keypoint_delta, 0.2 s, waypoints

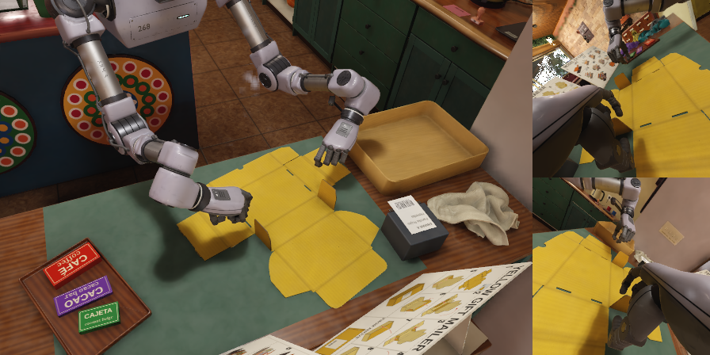R -41 803 634, 19 98 7, 91 -21 36, 23, tips 16 20 109, 23 73 110, 5 44 74, -11 40 66, -27 38 60. L 215 805 838, -10 98 -17, 54 20 82, 23, tips 15 -20 108, 23 -73 110, 5 -44 74, -11 -40 66, -27 -38 60. Base. Camera 888, 4 72 69, 100 -5 0

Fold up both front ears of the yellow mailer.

R472515535491499499483505499t500500500i500500500m500500500r500500500l500500500 L472515536508500514499503508t500500501i500501500m500500500r500500500l500500500
